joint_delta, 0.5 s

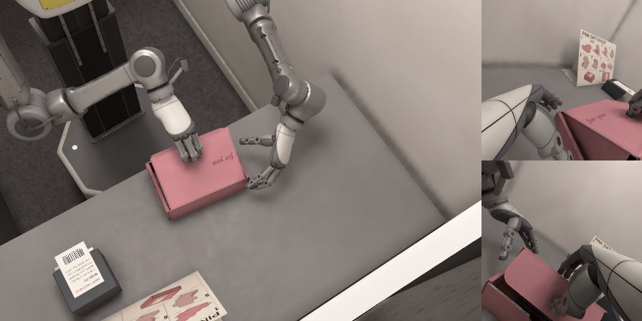R joints 16 8 -65 111 -34 -95 70, 482 24 996, 28 -3 -96, 95 -10 28, 48, tips 14 20 134, 25 84 135, 6 85 135, -11 82 131. L joints 19 24 -15 91 72 -70 14, 585 135 937, -40 -67 -63, -90 40 15, 104, tips 9 10 133, 25 -112 135, 6 -112 136, -12 -113 132. Torso joints 909. Base. Camera 958 -236 2170, -29 27 -92, 59 80 5

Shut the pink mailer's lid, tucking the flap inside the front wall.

R492545410396274590669489t499506500i500494500m500495500r500495500 L501500500499500500500499t501499500i500499500m500500500r500500500
